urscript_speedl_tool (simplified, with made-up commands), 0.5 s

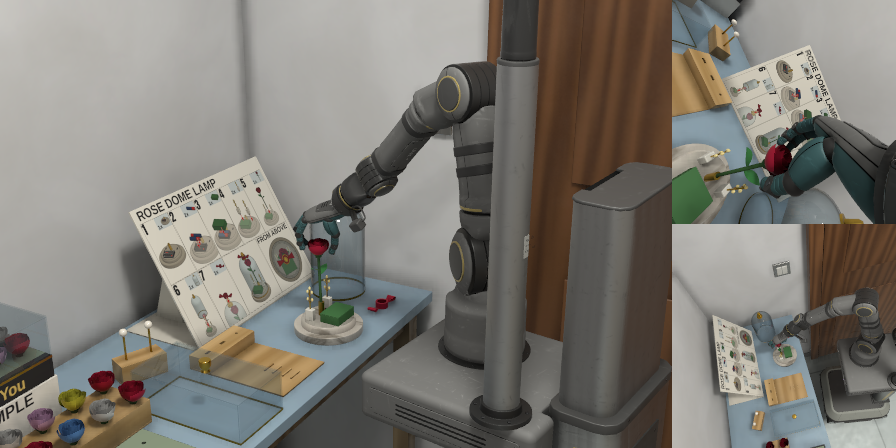R -49 689 1713, -5 95 29, -95 -14 29, 45, tips 12 10 105, 21 68 106, 5 68 106. Base. Camera 867, -1 35 94, 100 2 0

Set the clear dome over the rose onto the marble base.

speedl(in_tool([0.000, 0.000, 0.000, 0.00, 0.00, 0.00]), a=5)
rq_move(62)
set_thumb([0.000, -0.016, 0.000])
set_index([-0.002, 0.015, 0.000])
set_middle([0.000, 0.016, 0.000])
set_base([0.000, 0.000, 0.000])
